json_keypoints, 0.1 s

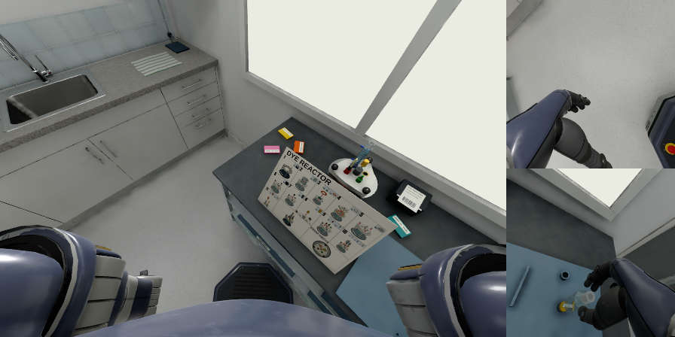R -56 -718 956, 0 0 -100, 42 -91 0, 33, tips 15 23 124, 24 70 126, 7 71 125, -10 40 66, -21 39 59. L 29 467 595, -38 -44 -81, -38 -73 57, 96, tips 15 12 123, 21 -106 124, 4 -106 125, -13 -107 122, -28 -104 102. Base. Camera 102 2 1571, 57 2 -82, 4 -100 0
{"right": {"points": [-55.7, -718.7, 1076.0, -66.8, -694.6, 956.0, -44.4, -742.3, 955.9], "thumb": [15.2, 22.8, 124.2], "index": [24.1, 70.2, 125.7], "middle": [6.7, 70.8, 125.5], "ring": [-9.9, 39.8, 65.6], "little": [-21.0, 38.9, 59.5]}, "left": {"points": [74.5, 519.6, 692.1, 6.5, 424.7, 627.9, 50.7, 508.9, 561.4], "thumb": [15.1, 12.0, 123.1], "index": [21.1, -105.7, 124.2], "middle": [4.0, -106.2, 125.3], "ring": [-12.5, -106.9, 121.5], "little": [-28.1, -104.4, 102.2]}, "base": [0.0, 0.0, 0.000]}

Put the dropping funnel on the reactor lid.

{"right": {"points": [-56.1, -718.7, 1075.9, -65.8, -697.4, 955.9, -46.2, -739.4, 955.9], "thumb": [15.2, 27.8, 124.2], "index": [24.1, 64.2, 125.7], "middle": [6.6, 65.8, 125.5], "ring": [-9.9, 39.9, 65.8], "little": [-20.8, 39.0, 59.1]}, "left": {"points": [74.3, 519.6, 692.1, 6.2, 424.7, 628.0, 50.4, 508.8, 561.4]}, "base": [-0.1, 0.0, 0.000]}
